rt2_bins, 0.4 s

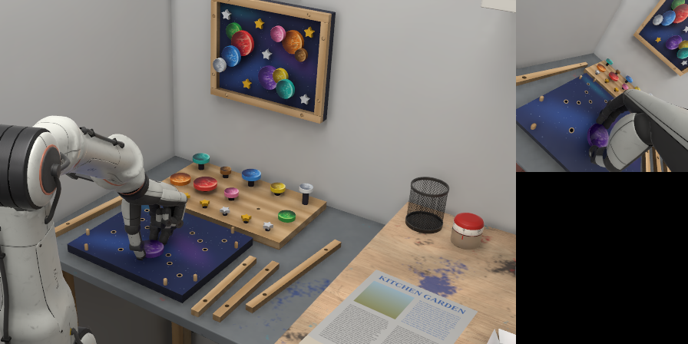R 493 185 47, -1 -1 -100, 99 16 -1, 50, tips 21 32 176, 33 103 178, 9 104 178, -14 62 80, -31 59 72. Base. Camera -470 -688 886, 75 47 -46, 55 -84 3

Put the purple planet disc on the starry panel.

0 128 128 125 128 128 128 190 128 128 128 128 128 128 128 128 128 128 128 128 128 128 128 128 128 128
